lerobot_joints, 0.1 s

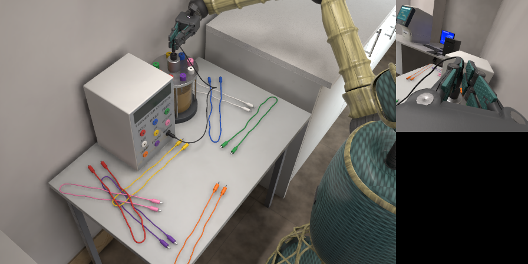R joints 140 44 13 82 47 -83 64, 806 -345 334, 7 100 1, 100 -7 1, 12. Torso joints 459. Base. Camera 357 805 1283, 19 -62 -76, -95 -31 2
{"j1.pos": 139.9, "j2.pos": 43.7, "j3.pos": 12.6, "j4.pos": 81.6, "j5.pos": 47.0, "j6.pos": -83.2, "j7.pos": 64.1, "grip.pos": 11, "t1.pos": 459.3, "forward.pos": 0.0, "left.pos": 0.0, "turn_left.pos": 0.0}

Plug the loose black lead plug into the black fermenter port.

{"j1.pos": 139.5, "j2.pos": 43.7, "j3.pos": 12.6, "j4.pos": 81.5, "j5.pos": 47.0, "j6.pos": -83.2, "j7.pos": 63.9, "grip.pos": 0, "t1.pos": 459.2, "forward.pos": 0.0, "left.pos": 0.0, "turn_left.pos": 0.0}
